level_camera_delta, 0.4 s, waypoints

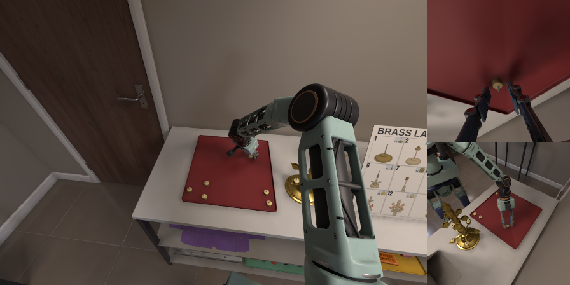R 190 688 623, 34 86 37, -74 1 68, 39. Camera 728, 0 70 71, 100 0 0

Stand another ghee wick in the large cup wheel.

R499503500500499501481
